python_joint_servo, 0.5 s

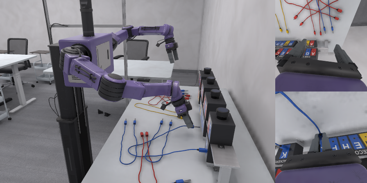R joints 76 37 85 90 -106 -73 84, 620 -150 909, 46 0 -89, 0 100 0, 13. L joints 142 78 46 109 -56 -91 41, 506 381 1114, 28 -7 -96, 24 97 0, 94. Torso joints 824. Base. Camera 562 -1085 1446, -20 91 -37, 98 21 -1
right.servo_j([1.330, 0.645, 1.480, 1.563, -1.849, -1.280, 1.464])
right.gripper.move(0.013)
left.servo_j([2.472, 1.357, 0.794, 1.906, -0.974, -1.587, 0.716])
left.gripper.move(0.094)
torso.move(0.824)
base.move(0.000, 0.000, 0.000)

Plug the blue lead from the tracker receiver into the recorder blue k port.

right.servo_j([1.327, 0.631, 1.480, 1.534, -1.852, -1.262, 1.447])
right.gripper.move(0.000)
